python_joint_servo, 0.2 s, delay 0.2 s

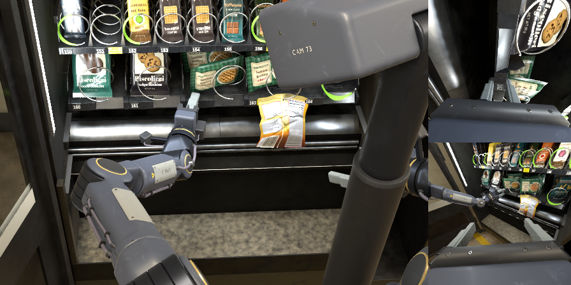R joints 19 22 -6 138 107 47 8, 425 -164 152, 67 61 -41, 66 -75 -3, 110. L joints 24 98 39 50 125 38 68, 802 122 -12, 96 -26 0, 0 0 100, 24. Torso joints 472. Camera -437 202 1065, 71 -8 -70, -7 -100 3
right.servo_j([0.337, 0.384, -0.105, 2.410, 1.862, 0.821, 0.147])
right.gripper.move(0.110)
left.servo_j([0.426, 1.714, 0.685, 0.868, 2.188, 0.655, 1.185])
left.gripper.move(0.024)
torso.move(0.472)

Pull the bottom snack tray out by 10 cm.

right.servo_j([0.340, 0.383, -0.107, 2.416, 1.862, 0.825, 0.142])
left.servo_j([0.480, 1.679, 0.688, 1.013, 2.246, 0.709, 1.084])
left.gripper.move(0.000)
